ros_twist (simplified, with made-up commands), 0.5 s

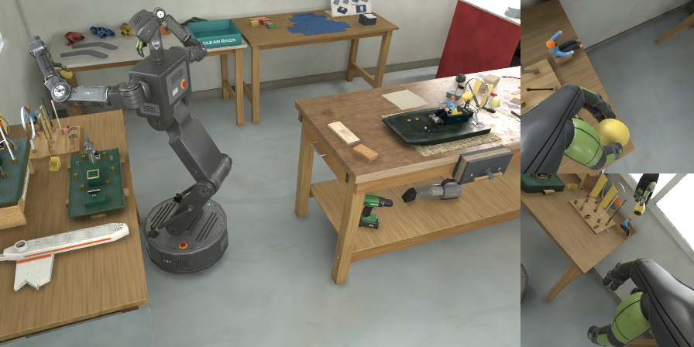R 303 -358 293, 0 1 -100, 58 82 1, 64, tips 15 7 124, 24 86 125, 6 87 126, -10 41 66, -21 39 59. L 587 7 284, -34 -73 -59, -65 -28 71, 32, tips 15 -21 124, 24 -68 125, 7 -68 125, -10 -42 55, -22 -42 51. Base. Camera -996 1605 1231, 24 -75 -62, -95 -31 1

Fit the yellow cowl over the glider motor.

right_twist: {linear: {x: 0.000, y: 0.000, z: 0.000}, angular: {x: 0.00, y: 0.00, z: 0.00}}
right_gripper: {position: 0.065}
right_thumb: {thumb_x: 0.000, thumb_y: 0.000, thumb_z: 0.000}
right_index: {index_x: 0.000, index_y: 0.000, index_z: 0.000}
right_middle: {middle_x: 0.000, middle_y: 0.000, middle_z: 0.000}
right_ring: {ring_x: 0.000, ring_y: 0.000, ring_z: 0.000}
right_little: {little_x: 0.000, little_y: 0.000, little_z: 0.000}
left_twist: {linear: {x: -0.011, y: -0.009, z: 0.067}, angular: {x: -0.24, y: 0.11, z: 0.00}}
left_gripper: {position: 0.017}
left_thumb: {thumb_x: 0.001, thumb_y: 0.003, thumb_z: 0.000}
left_index: {index_x: 0.001, index_y: -0.002, index_z: 0.000}
left_middle: {middle_x: 0.000, middle_y: 0.000, middle_z: 0.000}
left_ring: {ring_x: 0.000, ring_y: 0.000, ring_z: 0.000}
left_little: {little_x: 0.000, little_y: 0.000, little_z: 0.000}
cmd_vel: {linear: {x: 0.000, y: 0.000}, angular: {z: 0.000}}
